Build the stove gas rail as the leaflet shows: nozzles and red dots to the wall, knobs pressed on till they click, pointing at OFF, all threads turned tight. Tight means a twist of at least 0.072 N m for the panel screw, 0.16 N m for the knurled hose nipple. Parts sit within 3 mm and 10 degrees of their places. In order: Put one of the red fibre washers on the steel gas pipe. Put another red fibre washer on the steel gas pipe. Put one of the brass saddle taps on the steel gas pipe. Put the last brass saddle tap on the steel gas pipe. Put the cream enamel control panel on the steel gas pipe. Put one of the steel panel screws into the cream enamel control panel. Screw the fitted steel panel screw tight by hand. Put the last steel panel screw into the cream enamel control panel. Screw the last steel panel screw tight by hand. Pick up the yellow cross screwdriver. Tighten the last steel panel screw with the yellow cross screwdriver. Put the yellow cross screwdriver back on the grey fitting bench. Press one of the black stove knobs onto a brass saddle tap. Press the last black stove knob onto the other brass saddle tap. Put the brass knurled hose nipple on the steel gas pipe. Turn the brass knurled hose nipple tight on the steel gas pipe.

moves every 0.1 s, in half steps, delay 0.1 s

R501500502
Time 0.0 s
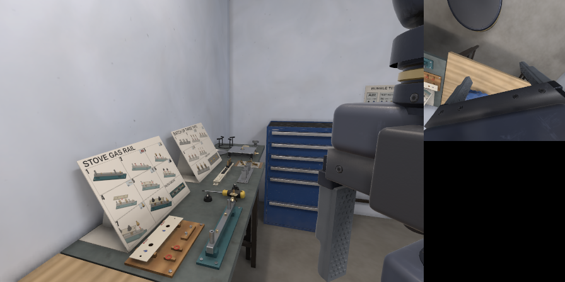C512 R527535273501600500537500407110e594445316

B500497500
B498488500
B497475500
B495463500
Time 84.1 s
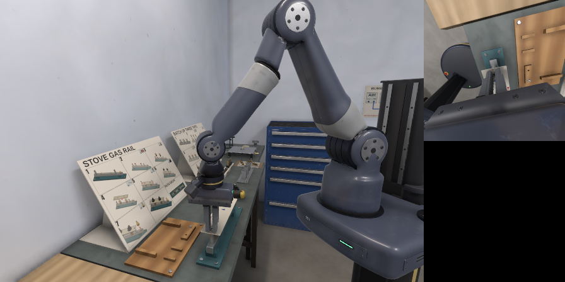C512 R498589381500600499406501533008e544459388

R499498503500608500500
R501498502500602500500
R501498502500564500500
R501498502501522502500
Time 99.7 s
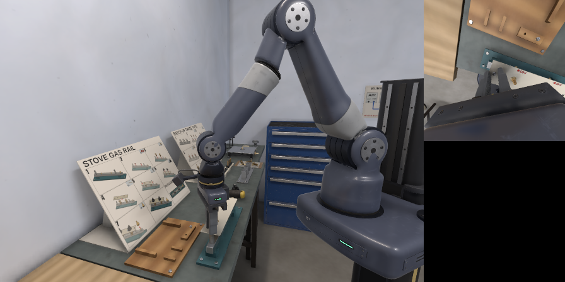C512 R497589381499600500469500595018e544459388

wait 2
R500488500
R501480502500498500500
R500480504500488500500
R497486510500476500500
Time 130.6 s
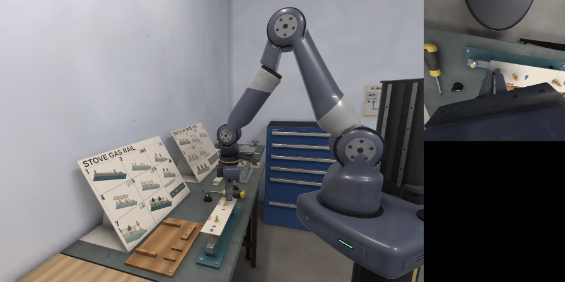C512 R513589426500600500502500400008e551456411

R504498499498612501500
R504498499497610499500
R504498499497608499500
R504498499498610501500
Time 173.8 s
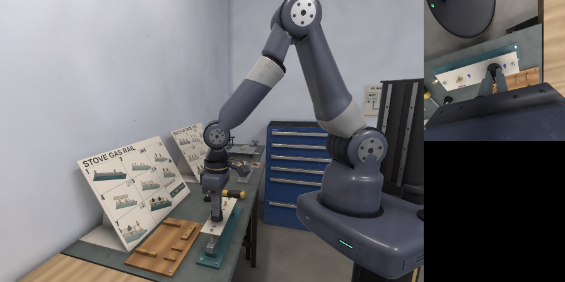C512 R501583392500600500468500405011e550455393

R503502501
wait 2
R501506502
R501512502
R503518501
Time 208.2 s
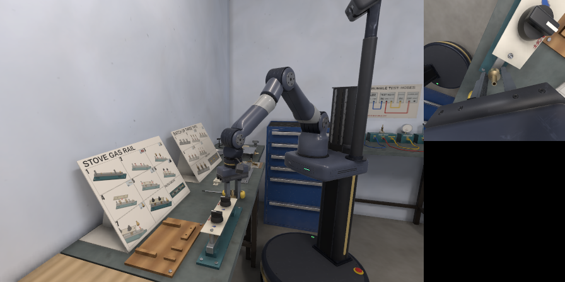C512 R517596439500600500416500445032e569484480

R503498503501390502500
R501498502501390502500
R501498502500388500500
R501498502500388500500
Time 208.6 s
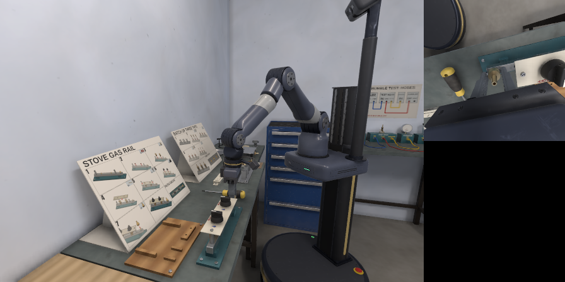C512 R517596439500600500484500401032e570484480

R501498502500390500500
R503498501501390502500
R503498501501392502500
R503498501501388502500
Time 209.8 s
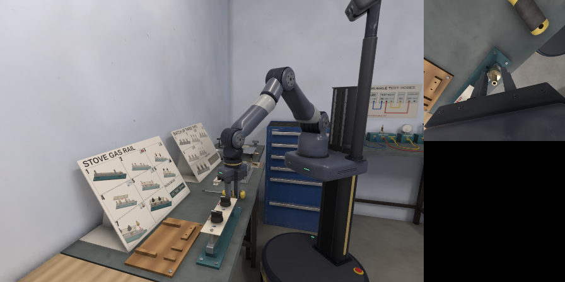C512 R517596439500600500571500571032e569484480

R501498502501390502500
R503498501500390500500
R503498501500388500500
R501498504500400500500
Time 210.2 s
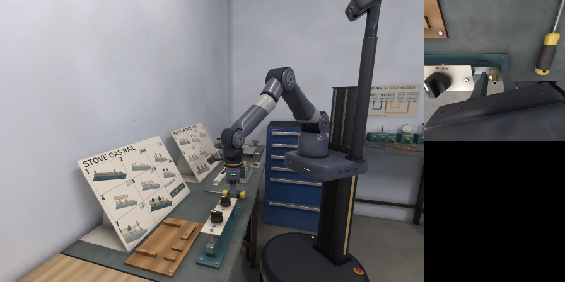C512 R517596439500600500495500600032e569484480

R501498504500436500500
R501498502500478500500
hold
R501498502498500501468
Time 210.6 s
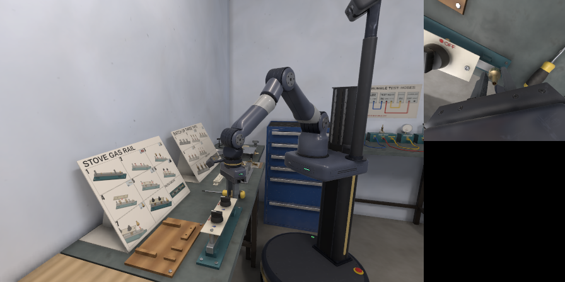C512 R517595439500600500457500590032e569484480

hold
hold
R503498501
R503498501500508500500
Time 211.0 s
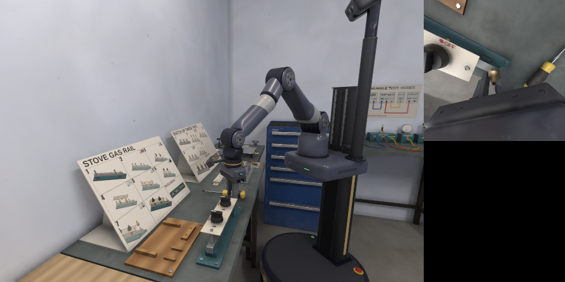C512 R517596439500600500457500590025e569484480

R503498501500548500500
R503498501500588500500
R503498501500606500500
R503498501500610500500
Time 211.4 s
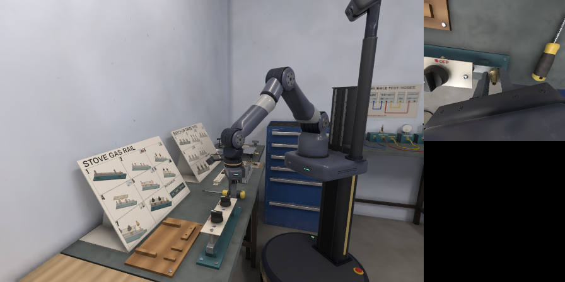C512 R517596439500600500500500600025e569484480

R503498501499612498500
R503498501499612498500
R503498501500612500500
R503498501498612501500
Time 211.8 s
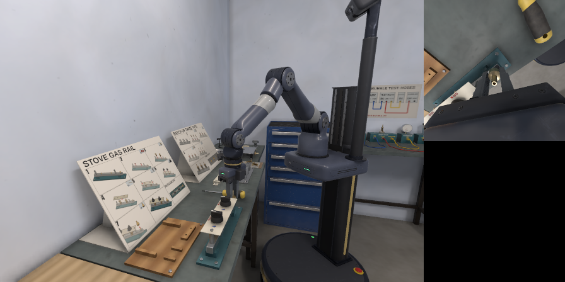C512 R517596439500600500575500567025e569484480

R502498499497610499500
R502498499497610499500
R502498499498610501500
R502498499498610501500
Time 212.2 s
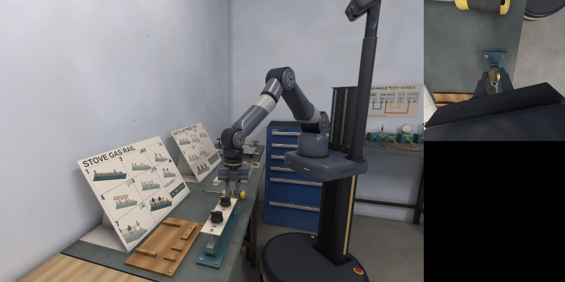C512 R517596439500600500599500489025e570484480

R502498499497610499500
R500498500497612499500
R500498500498610501500
R500498500498608501500
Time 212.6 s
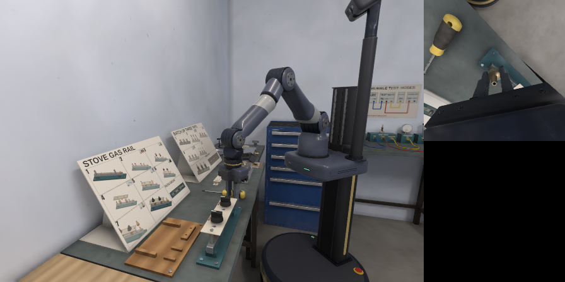C512 R517596439500600501558500419025e569484480

R500498500498610501500
R500498500498610501500
R500498500498608501500
R501498502498612501500
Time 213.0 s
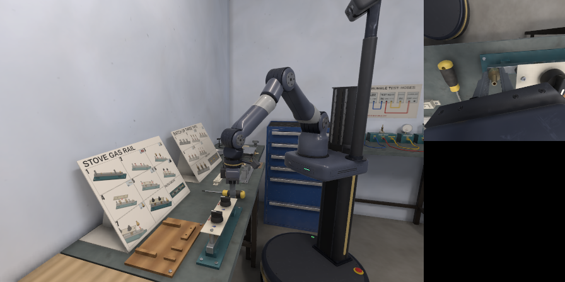C512 R517596439500600501479501402025e569484480

R501498502498612501500
R501498502498610501500
R501498502498610501500
R501498502498612501500
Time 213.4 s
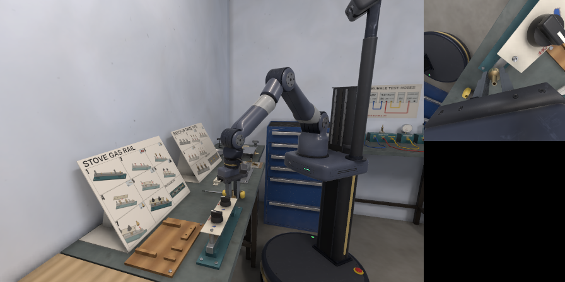C512 R517596439501600501413501450025e569484480

R501498502498610501500
R501498502498610501500
R501498502498610501500
R501498502498602501500
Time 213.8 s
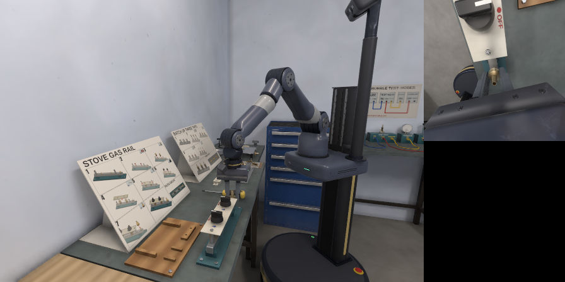C512 R517596439501600500405501531025e569484480

R503498501500564500500
R503498501500524500500
hold
hold
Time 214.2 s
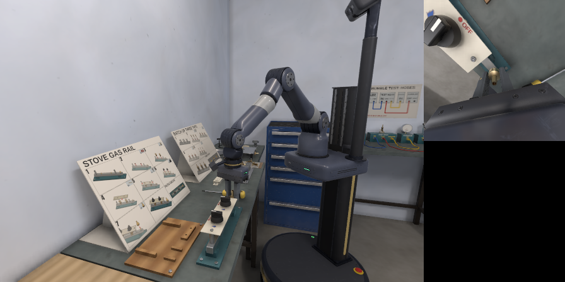C512 R517596439500600500424500565025e569484480

R503498501500498500510
R501498502500500500507
hold
hold
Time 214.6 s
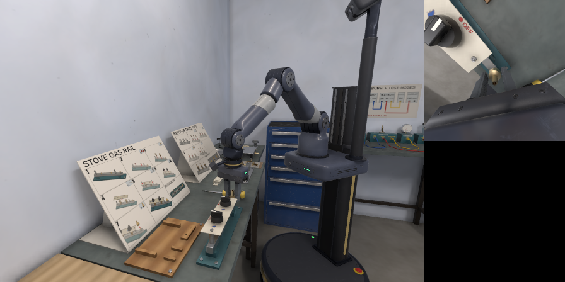C512 R517596439500600500424500565032e569484480

R501498502500492500500
R503498501501452502500
R503498503501412502500
R501498504500392500500
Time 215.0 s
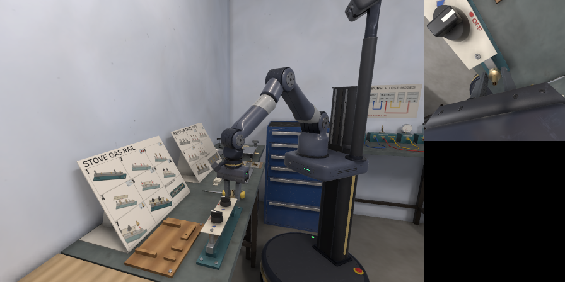C512 R517596439500600500410500544032e569484480

R501498502500392500500
R501498502500390500500
R501498502500390500500
R501498502500390500500
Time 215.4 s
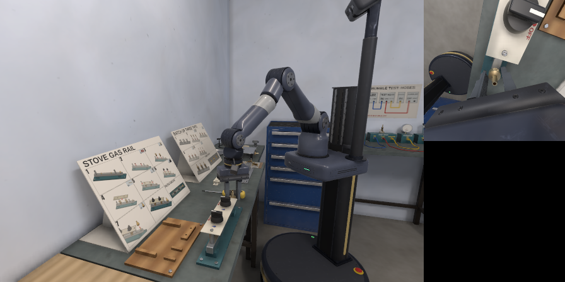C512 R517596439500600500407500464032e569484480

R501498502500388500500
R503498501500388500500
R501498502500392500500
R501498502501390502500
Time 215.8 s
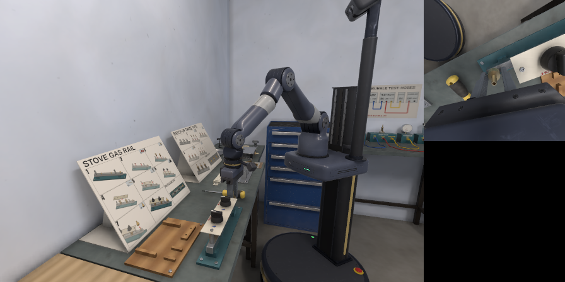C512 R517596439500600500465500406032e569484480

R501498504501390502500
R503498503500388500500
R501498502500390500500
R501498502500390500500
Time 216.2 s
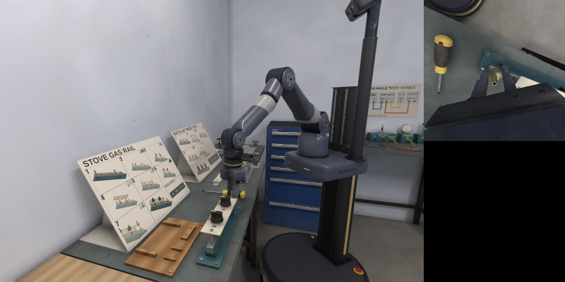C512 R517596439500600500546500411032e569484480

R501498502500390500500
R501498502500392500500
R501498502501392502500
R503498501501390502500
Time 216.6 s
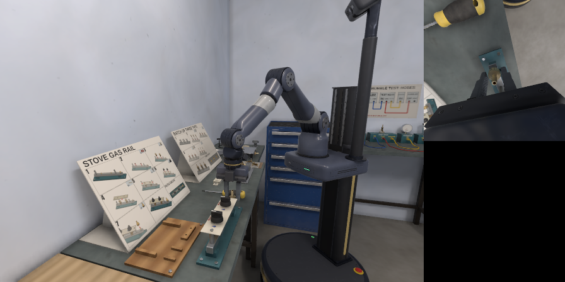C512 R517596439500600500597500474032e569484480

R503498501500388500500
R501498504500392500500
R501498504501390502500
R501498502501390502500
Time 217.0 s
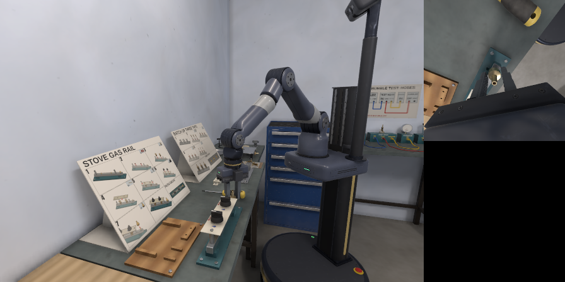C512 R517596439500600500584500555032e569484480

R501498502500392500500
R501498502500390500500
R503498501500390500500
R503498501501390502500
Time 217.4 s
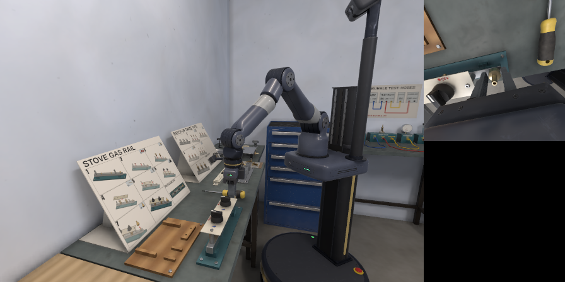C512 R517596439500600500515500599032e569484480

R501498502501398502500
R501498502500438500500
hold
hold
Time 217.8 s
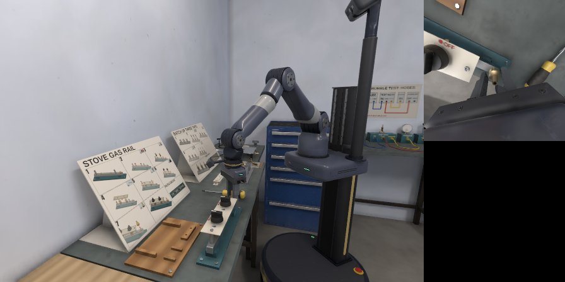C512 R517596439500600500457500590032e569484480

R501498504498500501468
hold
R501498502500500500500
hold
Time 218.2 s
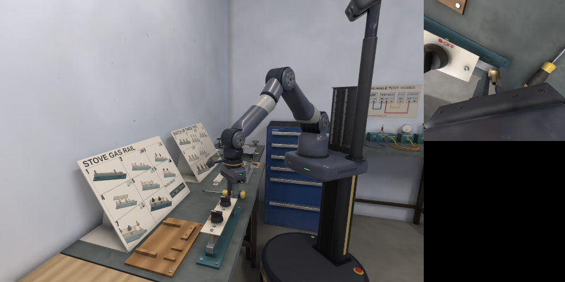C512 R517596439500600500457500590025e569484480

R503498501500508500500
R503498501500546500500
R503498501500588500500
R501498502500608500500
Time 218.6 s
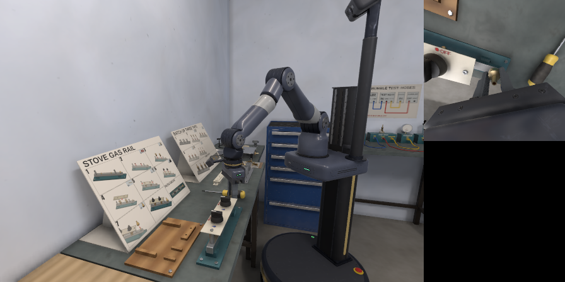C512 R517596439500600500480500598025e569484480

R501498502500610500500
R501498502498612501500
R503498501497610499500
R503498501497608499500
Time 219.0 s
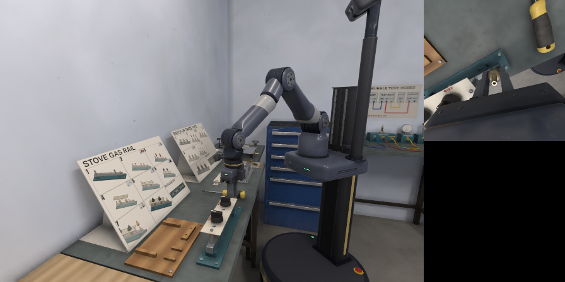C512 R517596439500600500559500580025e569484480

R503498501498610501500
R503498501500610500500
R503498501497610499500
R501498502497612499500
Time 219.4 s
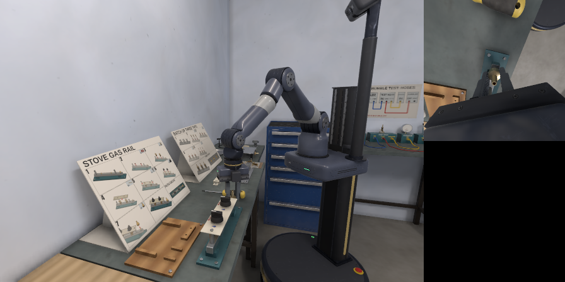C512 R517596439500600500599500510025e569484480

R501498502500610500500
R501498502500610500500
R503498501497612499500
R503498501497610499500
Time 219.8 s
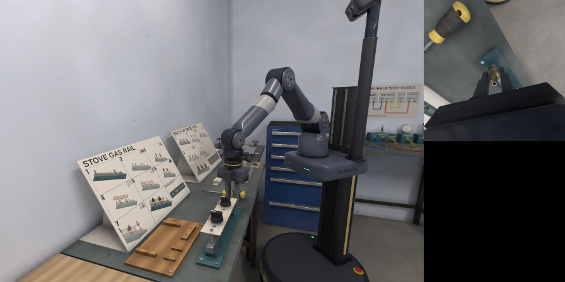C512 R517596439500600500574500433025e569484480

R503498501497610499500
R503498501497608499500
R503498501497612499500
R503498501497612499500
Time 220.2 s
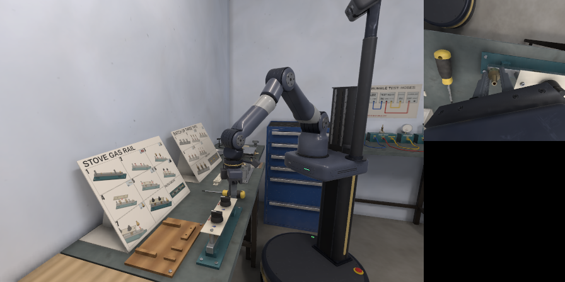C512 R517596439500600500500500400025e569484480

R501498502497608499500
R501498502497612499500
R501498502498612501500
R503498501498610501500
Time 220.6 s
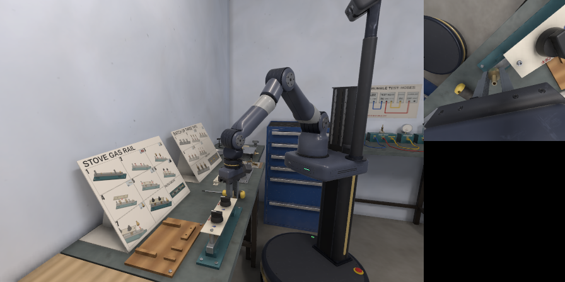C512 R517596439500600500425500434025e569484480

R503498501498608501500
R503498501498610501500
R501498502498612501500
R501498502498610501500
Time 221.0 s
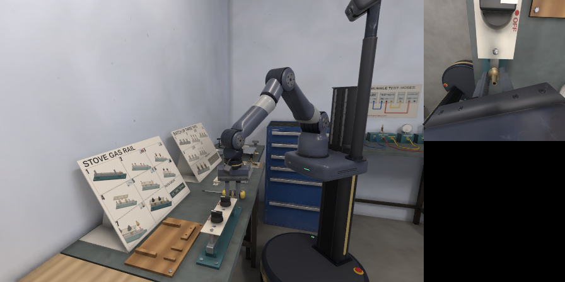C512 R517596439500600500401500511025e569484480

R501498502498602501500
R503498501500564500500
R503496501500520500500
hold
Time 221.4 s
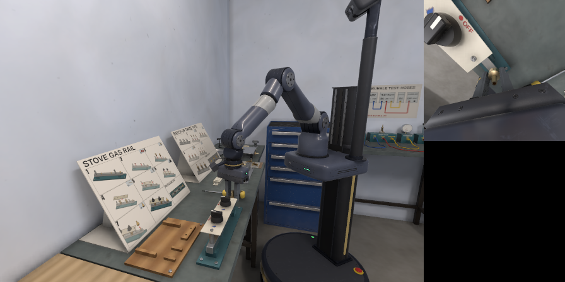C512 R517596439500600500424500564025e569484480

hold
R501496502500500500510
R501496502500500500507
R501498502
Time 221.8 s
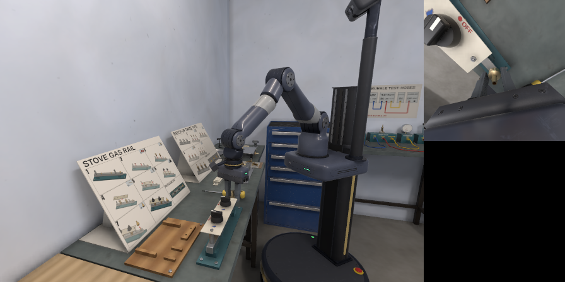C512 R517596439500600500424500565033e569484480

hold
R501500502500476500500
R503498501500434500500
R503498501500406500500
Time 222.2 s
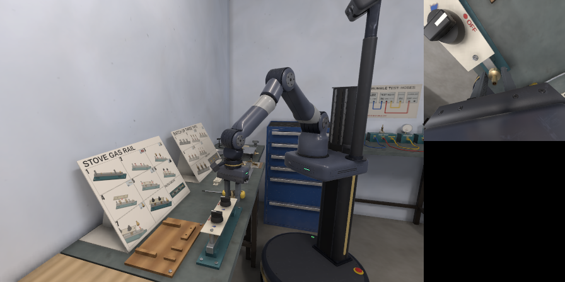C512 R517596439500600500416500554032e569484480

R501498502500396500500
R501498502500394500500
R501498504500396500500
R501498504500396500500
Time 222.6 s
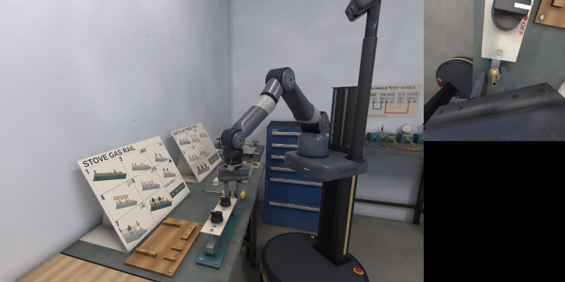C512 R517596439500600500402500478032e569484480

R501498502500396500500
R501498502500394500500
R503498501500396500500
R503498501500396500500
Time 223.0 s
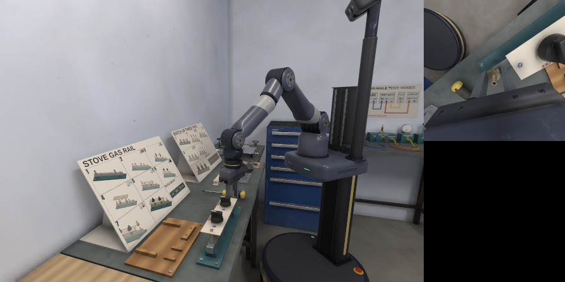C512 R517596439500600500447500415032e569484480

R501498502500396500500
R501498502501396502500
R501498502501396502500
R501498502500396500500
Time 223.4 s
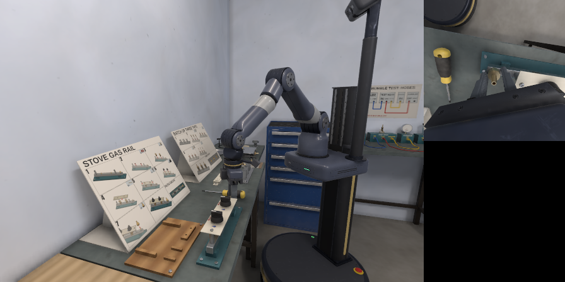C512 R517596439500600500523500403032e569484480

R501498504500394500500
R501498504500420500500
R503498501500462500500
hold
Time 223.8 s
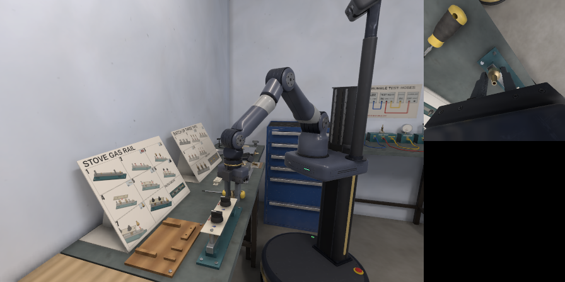C512 R517596439500600500578500438032e569484480

R501498502
R501498502500502500468
hold
hold
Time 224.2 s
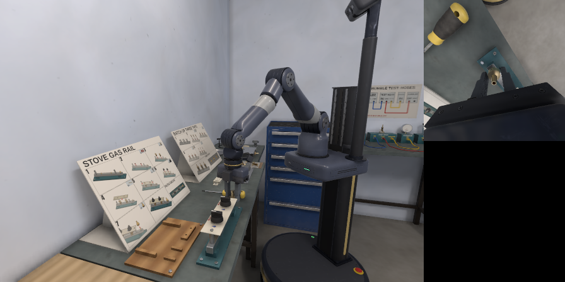C512 R517596439500600500579500438026e569484480

hold
R503498501500524500500
R503498501500566500500
R503498501498594501500
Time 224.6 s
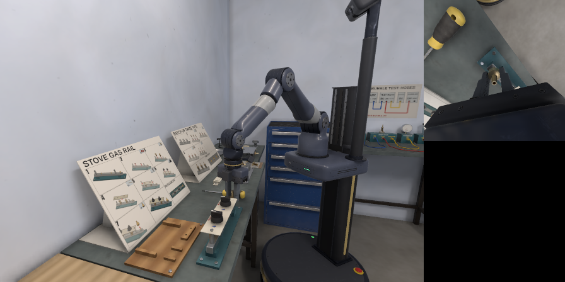C512 R517596439500600500569500428025e569484480

R503498501498602501500
R503498501499604498500
R503498501497608499500
R503498501498606501500
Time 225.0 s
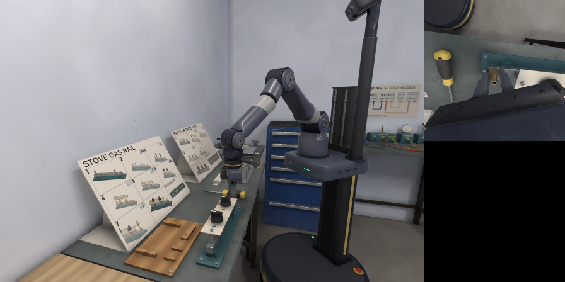C512 R517596439500600500499500400025e569484480

R503498501497608499500
R503498501497608499500
R501498502500606500500
R501498502500604500500
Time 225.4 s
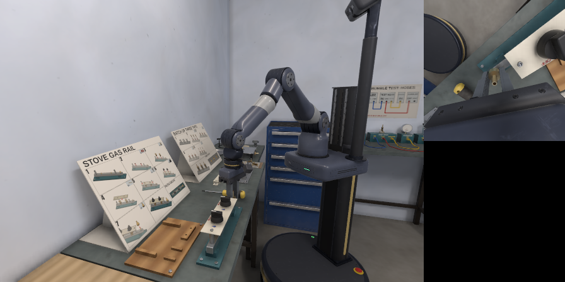C512 R517596439500600500428500431025e569484480

R501498502498606501500
R501498502498608501500
R501498502500606500500
R501498502500608500500
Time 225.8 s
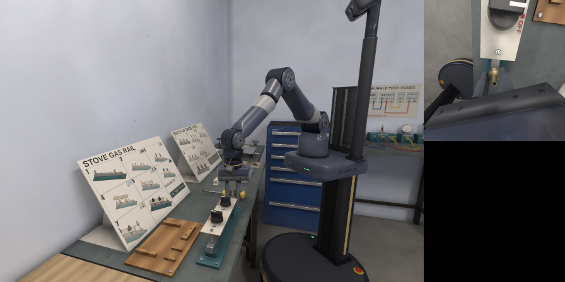C512 R517596439500600500400500502026e569484480

R501498502498608501500
R503498503498584501500
R503498503500542500500
hold
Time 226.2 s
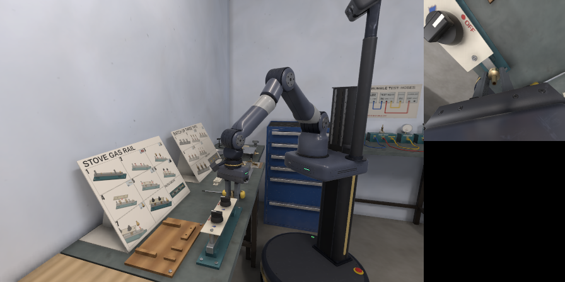C512 R517596439500600500423500564025e569484480

hold
R501498502500500500510
R501498502500500500507
hold
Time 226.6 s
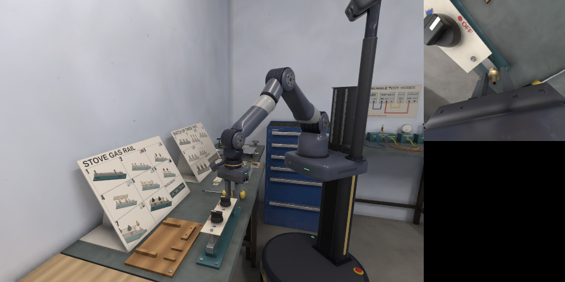C512 R517596439500600500424500565033e569484480

hold
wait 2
R503498501500454500500
R503498501500408500500
R501498502500390500500
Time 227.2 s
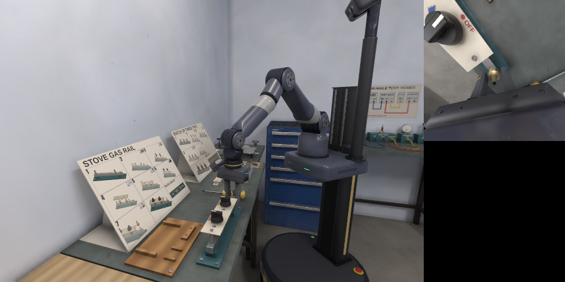C512 R517596439500600500416500554032e569484480

R501498502500390500500
R501498502500390500500
R501498502500390500500
R501498502500390500500
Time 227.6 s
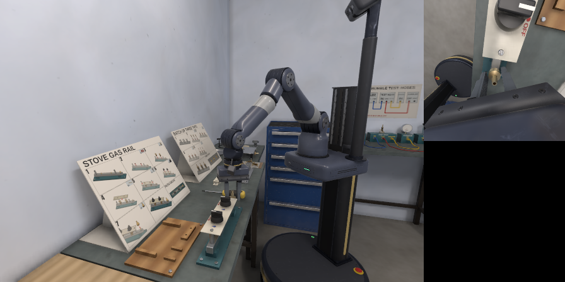C512 R517596439500600500403500474032e569484480

R501498502500390500500
R501498502500390500500
R503498503498388501500
R503498503498388501500
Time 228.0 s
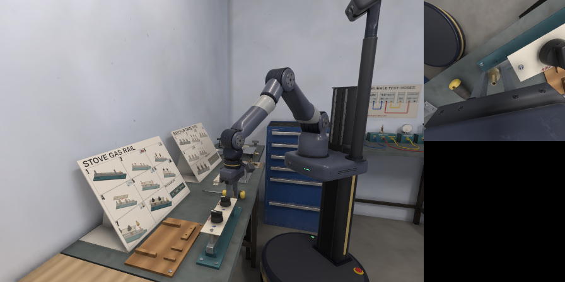C512 R517596439500600500454501411032e569484479

R501496502501396502500
R501498502501438502500
R501498502500478500500
hold
